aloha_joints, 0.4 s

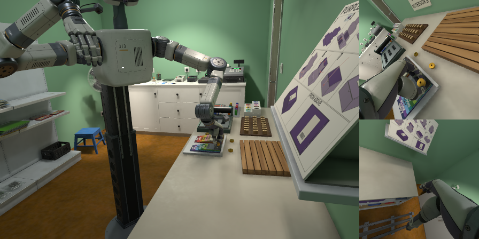R joints 73 73 -37 124 -101 98 -136, 456 -326 524, 0 0 -100, 100 0 0, 96, tips 15 -12 123, 21 106 124, 4 106 125, -13 107 122, -28 104 102. L joints 66 34 -107 89 62 -96 171, 456 267 67, 0 0 -100, 28 -96 0, 17, tips 15 -31 124, 24 -63 125, 6 -63 125, -10 -43 56, -22 -42 51. Torso joints 916. Base. Camera 1233 -605 559, -74 60 -29, 64 77 -5
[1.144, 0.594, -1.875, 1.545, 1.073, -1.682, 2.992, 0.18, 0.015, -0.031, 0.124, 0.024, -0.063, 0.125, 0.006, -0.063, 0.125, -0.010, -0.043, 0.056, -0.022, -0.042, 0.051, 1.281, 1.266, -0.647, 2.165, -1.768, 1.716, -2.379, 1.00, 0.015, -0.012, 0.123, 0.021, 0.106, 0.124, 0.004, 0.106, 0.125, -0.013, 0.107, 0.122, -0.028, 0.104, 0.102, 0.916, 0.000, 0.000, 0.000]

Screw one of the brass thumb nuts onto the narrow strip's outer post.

[1.132, 0.582, -1.875, 1.526, 1.068, -1.674, 2.990, 0.03, 0.016, -0.043, 0.120, 0.023, -0.056, 0.123, 0.006, -0.058, 0.122, -0.011, -0.044, 0.055, -0.021, -0.041, 0.051, 1.281, 1.266, -0.646, 2.165, -1.768, 1.715, -2.379, 1.00, 0.015, -0.012, 0.123, 0.021, 0.106, 0.124, 0.004, 0.106, 0.125, -0.013, 0.107, 0.122, -0.028, 0.104, 0.102, 0.916, 0.000, 0.000, 0.000]
